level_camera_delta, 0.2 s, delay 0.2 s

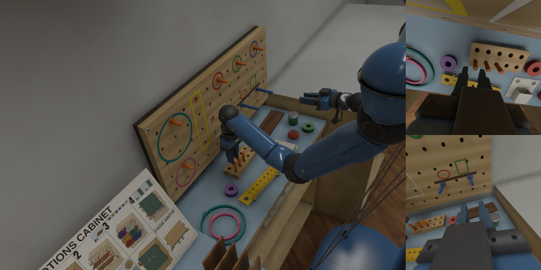R 307 787 1104, -71 23 67, 69 1 73, 25. L -26 901 914, -3 100 0, 61 2 79, 25. Base. Camera 1016, -11 64 76, 99 17 0

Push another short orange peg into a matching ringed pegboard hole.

R500500500 L504504503499496496500 B500500500
